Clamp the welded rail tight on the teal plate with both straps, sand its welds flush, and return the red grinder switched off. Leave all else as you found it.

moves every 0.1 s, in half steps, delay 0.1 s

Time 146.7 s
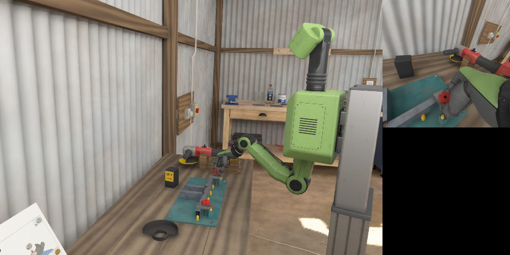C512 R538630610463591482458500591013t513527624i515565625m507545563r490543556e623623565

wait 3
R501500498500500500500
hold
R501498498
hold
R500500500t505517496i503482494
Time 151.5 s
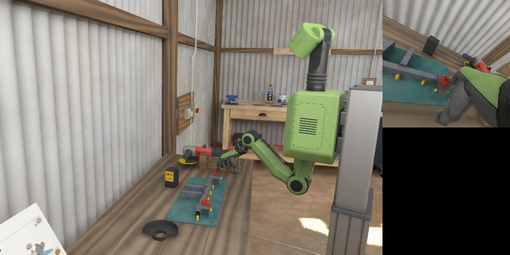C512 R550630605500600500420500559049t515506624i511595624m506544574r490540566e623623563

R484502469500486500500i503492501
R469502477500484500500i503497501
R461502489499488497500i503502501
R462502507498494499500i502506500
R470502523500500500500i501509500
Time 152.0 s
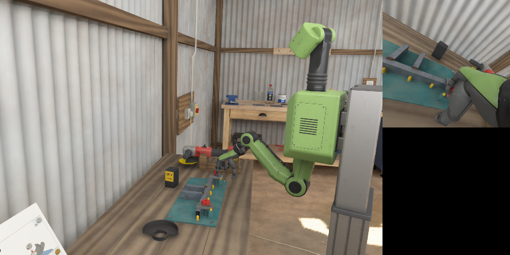C512 R546630600500600500414500551041t515505624i516580626m506544574r490540566e619623558

R482502531500508500500i499511499
R495500536500512500500i499513499
R511500535500514500500i497515499
R527500530500516500500i496507499
R536500512500512500500i496501500
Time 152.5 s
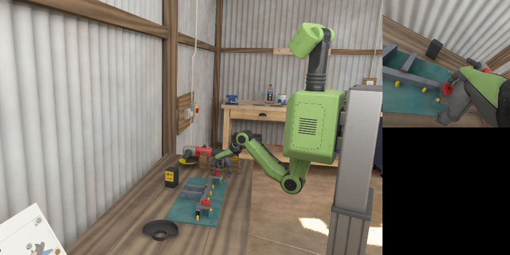C512 R544631606500600500418500557049t515506624i518596625m506544574r490540566e617623563

R535498493i496496500
R525500477500498500500i496492501
R513500471500492500500i499491501
R500500470500488500500i502490502
R484500469500486500500i503490501
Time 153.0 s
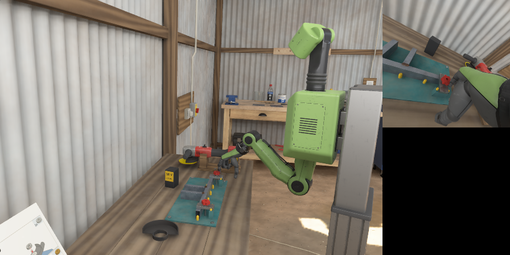C512 R551630604500600500419500558048t515506624i511593624m506544574r490540566e624623562

R467502472500484500500i503494501
R460502486500486500500i503500500
R462502507498494499500i502505500
R470500523498500499500i501508500
R482502531500506500500i499511500
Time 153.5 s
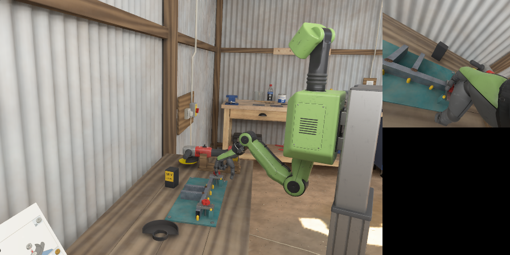C512 R544630601500600500414500551041t515506624i518578626m506544574r490540566e616623559

R495502536500512500500i498513499
R513500536500514500500i497515499
R528502533500516500500i495509499
R536500514500512500500i496501500
R535498493i496496500
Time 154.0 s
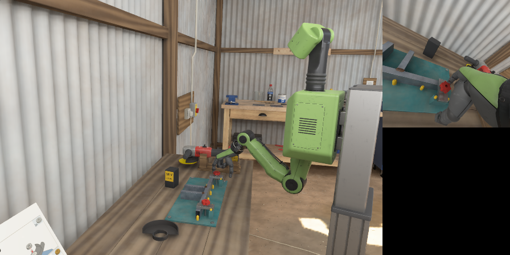C512 R546631607500600500419500559050t515506624i517597625m506544574r490540566e618623564

R525500477500500500500i497493500
R513500471500494500500i499492500
R500500470500488500500i501490501
R484500469500484500500i502491501
R468500474500484500500i502496501
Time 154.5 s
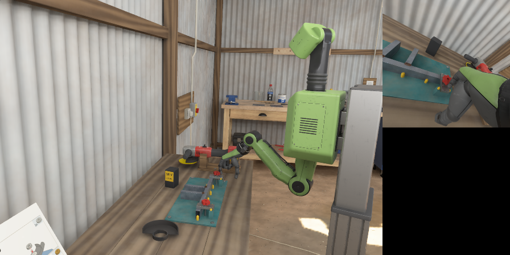C512 R551630602500600500417500556045t515506624i512587625m506544574r490540566e624624561

R459502488500486500500i502501501
R462502507i502505501
R470502523498500499500i502508500
R482502531498508499500i500511500
R495502536500512500500i498514499
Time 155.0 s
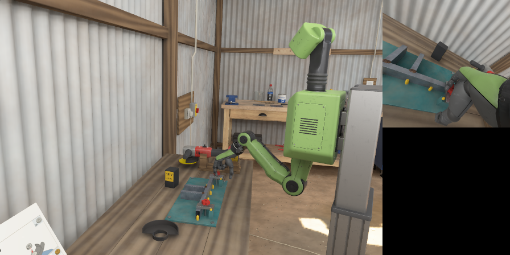C512 R543630601500600500414500551041t515506624i518579626m506544574r490540566e617623559

R511500535502514501500i497515499
R527502535500516500500i495511498
R536500517500512500500i496501499
R535498493i496497500
R525498477500498500500i496494501
